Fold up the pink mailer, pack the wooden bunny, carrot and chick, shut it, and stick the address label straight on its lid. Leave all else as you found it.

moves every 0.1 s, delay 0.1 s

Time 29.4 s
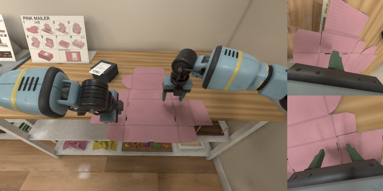C547 R530609341500600506600500500080e594548294 L476608320513590541495460591000e394544288 E500547

R475522489493500500500 L525500452502500495500
R488521495e488508503 L524504454502500496500
R496514499 L521509457503500497500
R500510500 L517517460504499498500e528519512
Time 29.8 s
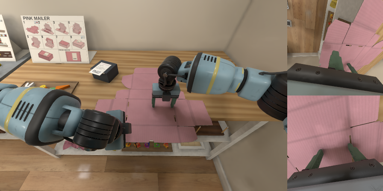C547 R523617338500600500600500499080e587552296 L486610300519588544492457590000e401550292 E500547

R500510499 L513521466504499499500e529522510
R500509500 L508514481e518516505
L503505494
hold
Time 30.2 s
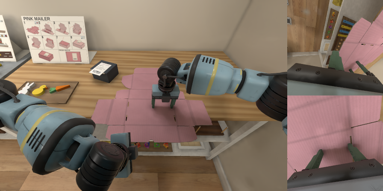C547 R523618339500600501600500499080e587553297 L489615291519586548491453588000e409556295 E500547

hold
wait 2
L499501502
L499501503
hold
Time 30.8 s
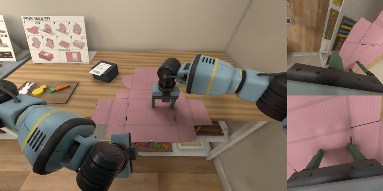C547 R523618339500600501600500499080e587553297 L489616291519586547491454588000e409556295 E500547

hold
hold
L500513507504499500500
L500524514507498500500
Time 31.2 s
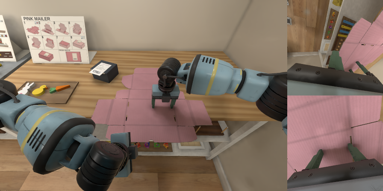C547 R523618339500600501600500499080e587553297 L489617292519585549490452587000e409558295 E500547

L500521518506499500500
L500508518504500500500
L499490512
L500475509e498480503
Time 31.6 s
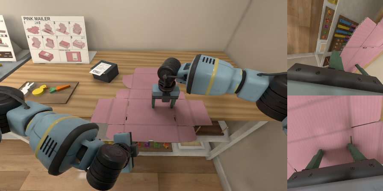C547 R523618339500600501600500499080e587553297 L489621298518582554490447584000e409560294 E500547

L501468512
R501509498499500500500 L502469517
L502473523500500500500
L502478527498500500500
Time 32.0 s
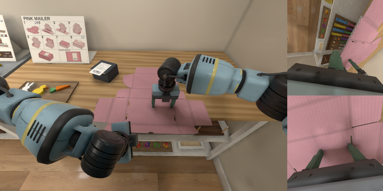C547 R523618339500600501600500499080e587552296 L489609303518582554490447584000e407550295 E500547

L501484531494501499500
L501491532491501499500
L500500533490502500500e493492497
R501509498 L500507532490502500500e498495499
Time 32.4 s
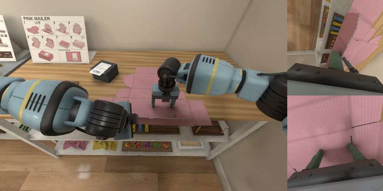C547 R523618339500600501600500499080e587553297 L489605315519588544492457590000e403545294 E500547

L499515530489502500500
L499518522490502501500
L499503499493501501500
L498486475497500500512
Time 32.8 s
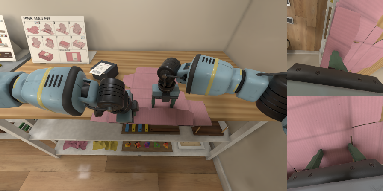C547 R523618339500600501600500499080e587552296 L489608322520593532494469595000e403546293 E500547

L495487463
L490496463500500500522
L480504470e481499490
L471508479500500501518
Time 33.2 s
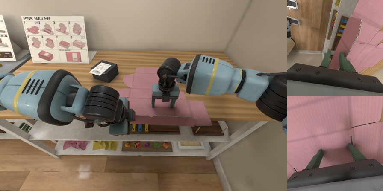C547 R523618339500600501600500499080e587552296 L485605307520593531494469595027e397544291 E500547

L468509483
L469508484500500502518
L470508483499500503500
L472507486499500503523
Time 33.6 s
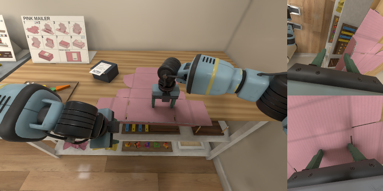C547 R523618339500600501600500499080e587552296 L471609300518593532495469595059e385546283 E500547

L480506501
L491505518500500500512e493497494
L504503529
L513501532
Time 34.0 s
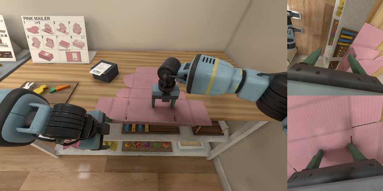C547 R523618339500600501600500499080e587552296 L467611305517593532495469595085e382546280 E500547

L521501528
L527501522
L532501513
L534501506500500500496e532500520
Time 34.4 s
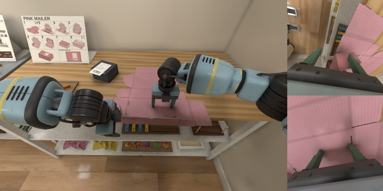C547 R523618339500600501600500499080e587552296 L477611314517593531495469595085e393546288 E500547

L533500498e530499517
L530499494500500500478e528500514
L525497496e524499511
L519496499
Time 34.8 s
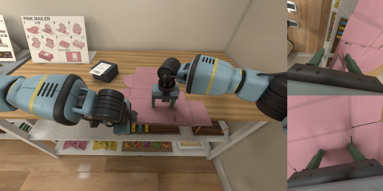C547 R523618339500600501600500499080e587552296 L490610313517594531495469595059e405546294 E500547

L511496501
L504499501
hold
L499501501500500500460
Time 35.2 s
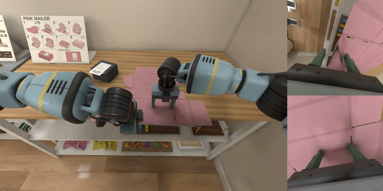C547 R523618339500600501600500499080e587552296 L493609313517593531495469595059e407545295 E500547

L499501501500500500460
L500501500500500500460
L500501500500500500471
hold
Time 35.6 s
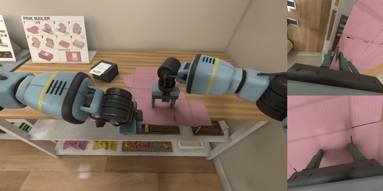C547 R523618339500600500600500499079e587552296 L493609313517593532495468595012e407545295 E500547

R501509499
hold
hold
L499502498498501501529
hold
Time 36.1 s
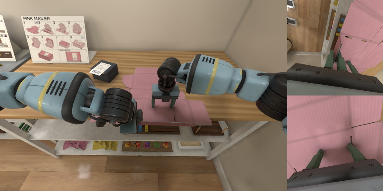C547 R523618339500600500600500499079e587552296 L493609314517593533494467594011e407545295 E500547

hold
L500500500
hold
hold
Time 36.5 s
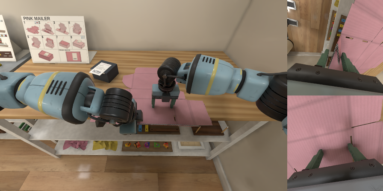C547 R523618339500600500600500499079e587552296 L492609313517593532495469595040e407545295 E500547

L501499504500500500520
L501497509
L501496512500500500536
L501496513
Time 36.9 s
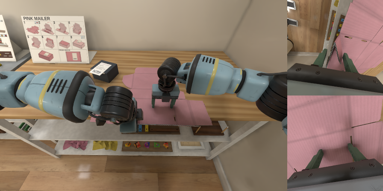C547 R523618339500600500600500499079e587552296 L493608315516593532495469595065e408545295 E500547

R503500501500500502497 L501496513500500500527
R508483504500500505500 L501495513
R514474510501501510495 L502485509
R521481515503503514500 L503466502
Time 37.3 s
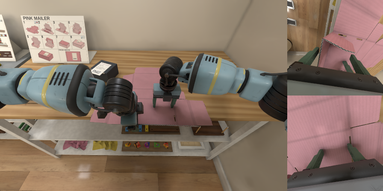C547 R525613339495600500600505499071e592550294 L493606320516593532495469595100e408543295 E500547

R525493517503503517494 L506462501497501497500
R526497519503503517500 L512473506493502493500
R525497520502503517494 L516488512491504490500
R525497520502503518500 L519499515490505488500e504511502
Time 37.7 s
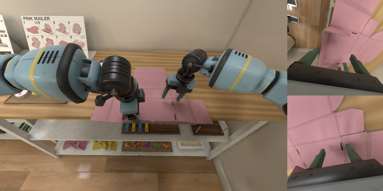C547 R535609347472596505596528495059e605554288 L497593322523594525495475597100e408540295 E500547

R526496519503503518494 L520505516489504487500e504516502
R526496519503503517500 L520506517489504486500
R526495519503503517495 L519513516489504487500
R526496519503503518500 L516526514490504489500
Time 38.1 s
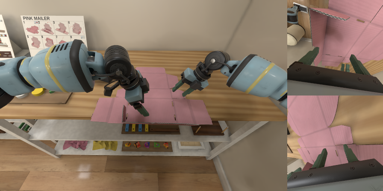C547 R546608355448585510585552493048e613560282 L505594329542590508499491600100e411548296 E500547

R523503517503503516496 L512538509493503492500
R519515514502503513500 L505545504
R512518509501502509500 L501540500
R505510505 L500526500
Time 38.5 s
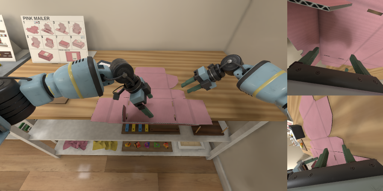C547 R555611362432571515571570491044e613567279 L509611332550587499502500600100e414560296 E500547

L500514500
L499511500
R500501499500500500500 L499509500
R500501500
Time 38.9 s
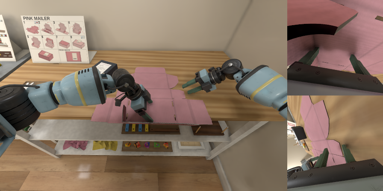C547 R556612363430570516570571491044e613567280 L509616332551586500502499600099e414562296 E500547

hold
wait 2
L499509500
R499501502
hold
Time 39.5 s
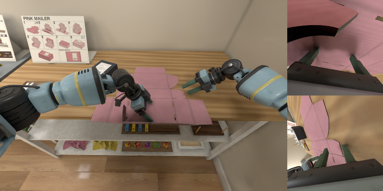C547 R556612363430570516570571491044e613567280 L509616332551586500502499600099e414562296 E500547

hold
hold
L499509497
R501501502 L499509494500500501500
R501500502 L499508494504500501500
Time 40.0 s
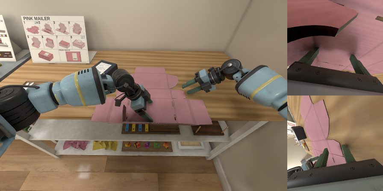C547 R556612363430570516570571491044e613567280 L509616332551586500502499600099e413562295 E500547

L499508494509500501500
R500500501 L499507495511500501500e492496498
R499501501 L500507496511500501500
R492501501
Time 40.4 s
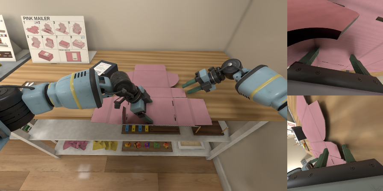C547 R556612364430570516570571491044e612567280 L509615332552585511501486599099e410560295 E500547

R484500501 L500509497502501502500
R480500502
R481500501500500499497 L499510497
R486497500500499496500 L499512497495500501500
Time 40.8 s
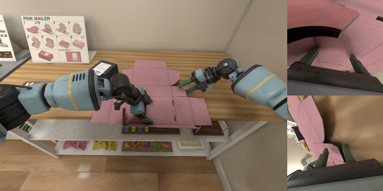C547 R549612364430570516570571491044e610567282 L509615331551585514502482598099e410560295 E500547

R491493500500497492500 L500514498490500501500
R493492500499497490500 L500515498488500502500
R494492501499497489496 L500516498489500502500
R495493501499497487500 L500515497
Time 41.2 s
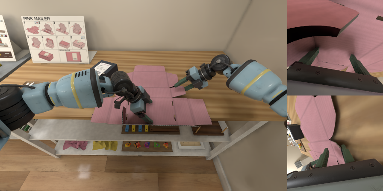C547 R546609364439578513578562493037e607562285 L509616331551586503502496600099e413561295 E500547

R494495500499497485496e488480512 L500514497498500501500
R493496500499497484500
R493497501498498483496
R493498501498498483500
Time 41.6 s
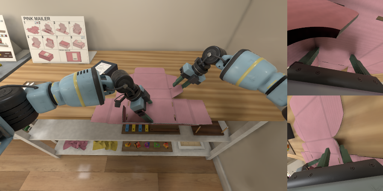C547 R543607364457590510590543497030e601555291 L509616332552585500502499600099e413562295 E500547

R493498501498498483496
R493499501498499483500
R493499501498499482496
R493499501497499482500
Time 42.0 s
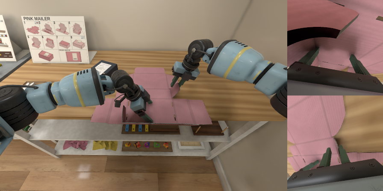C547 R540606364481598506598519498022e590549296 L509616332552586500502499600099e413562295 E500547

R493499501497500484496
R495500501499500490500
R499500501500500496496
R501501501
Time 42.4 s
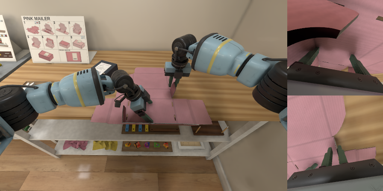C547 R538605364500600504600500498014e582546298 L509616332552585500502499600099e413562295 E500547

R500501501500500500496
hold
R500501501500500500497
hold
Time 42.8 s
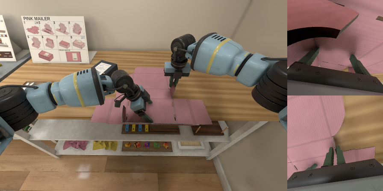C547 R538605364500600504600500498005e581546298 L509616332552585500502499600099e413562295 E500547

R500501501499500500497
hold
hold
hold
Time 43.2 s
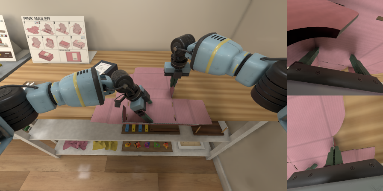C547 R538606364501600503600500498002e581546298 L509616332552586500502499600099e413562295 E500547

hold
R500501501500501501506
R501501501
hold
hold
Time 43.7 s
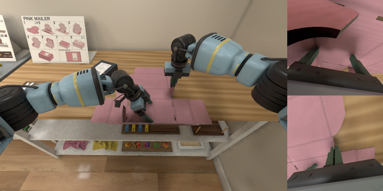C547 R538606364500600504600501498002e582546298 L509616332552586500502499600099e413562295 E500547

hold
hold
R500496494504500499500
R500492487507500499500
R500490481508500500500
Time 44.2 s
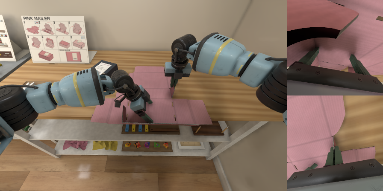C547 R538604361501599510600500498003e587545297 L509616331552585500502499600099e413562295 E500547

R500492479507500500500
R499494478507500500500
R498496478507500500506
R498499477507499500500
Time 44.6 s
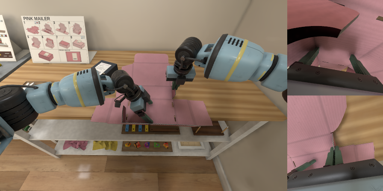C547 R538602353501597523600500497002e598543293 L509616331552586499503499600099e413562295 E500547

R498502478507499500500
R498505478506499500500
R498508478504499500500
R498511479502499500500e509501495
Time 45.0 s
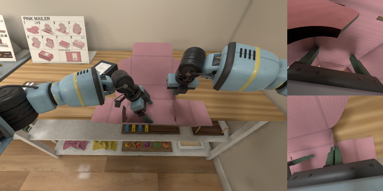C547 R538603345501594534600500497002e604543289 L509616331552586499503499600099e413562295 E500547

R499515480500499500506
R499519481
R499523485
R499527491
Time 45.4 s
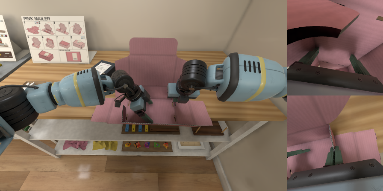C547 R537608338501593536600500497002e607545288 L509616331552586499503499600099e413562296 E500547

R500530497
R500526502
R500521504
R501519504
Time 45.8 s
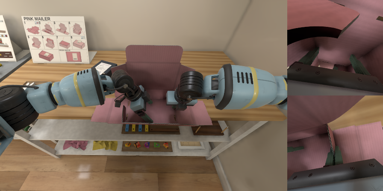C547 R537615336501594535600500497003e607549288 L509616332552585500503499600099e413562296 E500547

R501519503
R501516503
hold
hold
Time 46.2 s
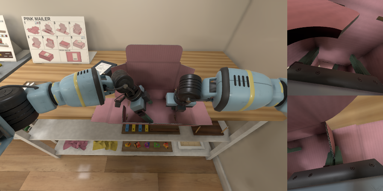C547 R537617337501594535600500498003e606550289 L509616332552585500503499600099e413562296 E500547

R501512502499500500490 L495494504505497504477
L489476510510495507460
L482472516515498508460
L475484518516504510460
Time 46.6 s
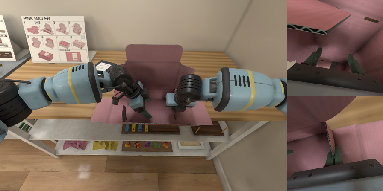C547 R537617337501593535600500497002e606550288 L505608335545588513500486599067e410555296 E500547

L469494520517509512463
L464496520517512513476e484483495
L455499514515517513500e475484490
L446501509512522514503
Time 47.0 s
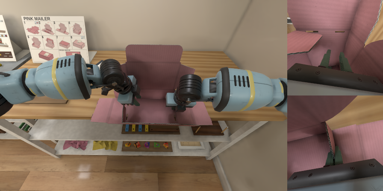C547 R537617337501593535600500497002e606550288 L489606342532590528522464591028e402548293 E500547

L442503505509524515500
L443502504508524515508
L444504505508526514500
L446504509509527514512
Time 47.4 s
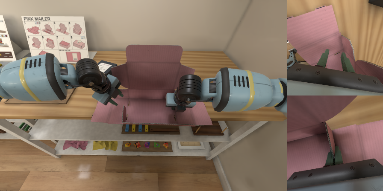C547 R537617337501593535600500497002e606550288 L464607343523592531560461570038e388545285 E500547

L453505515510528514500e480494484
L463506523510528513510
L481505537510524508500
L499504546508517503511
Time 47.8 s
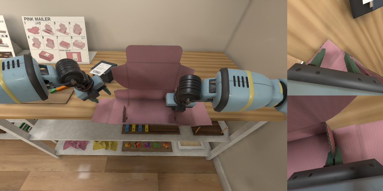C547 R537618337501593535600500497002e606550288 L449609353520591537587466535061e383545281 E500547

L520504532505511497500
L532506511503506493500
L524505501501502494500
hold
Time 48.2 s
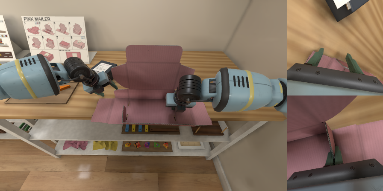C547 R537617337501593535600500497002e606550288 L458610360530587539588459524072e388548285 E500547

hold
hold
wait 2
L501503501
hold
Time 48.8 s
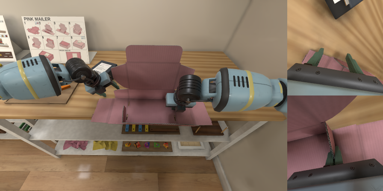C547 R537617337501593535600500497002e606550288 L458610360530587539588459524072e388549285 E500547

hold
hold
L495501487500501501500
L491501473501502502510
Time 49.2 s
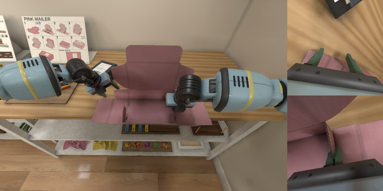C547 R537617337501593536600500497002e606550288 L457610358530587538588459523072e387548284 E500547

L494501466500504505500e484491488
L503502467499507510520
L512503473498509513500
L518504480498511515508
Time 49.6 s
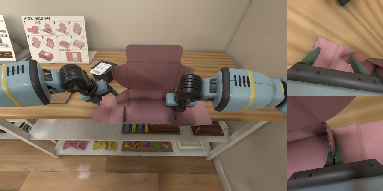C547 R537617337501593536600500498002e606550288 L458610344522590536594471515092e384544282 E500547

L524504489499512514500
L528504497499511513500
L531504506499509509500
L533503514499506504500
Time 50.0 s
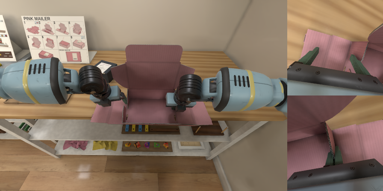C547 R537617337501593536600500498002e606550288 L469611341511594533599488501100e396542290 E500547

L530503522500503501500
L524502525
L514501517
L505500504501500500500
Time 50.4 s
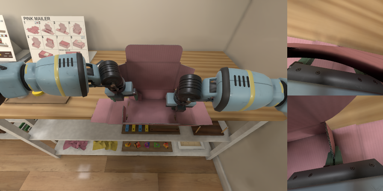C547 R537617336501593536600500497002e606550288 L479612349511594532599489498100e407544296 E500547

L499498481505499503500
L498497462508499507476e491486496
L500502460509500508500
L501507472508500506461
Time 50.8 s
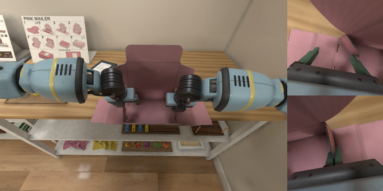C547 R537617337501593536600500497002e606550288 L479611337504591542600497498100e406540295 E500547

L502509492505500504500
L501508510502500502460
L501507520500500501465
L500508521499500501477
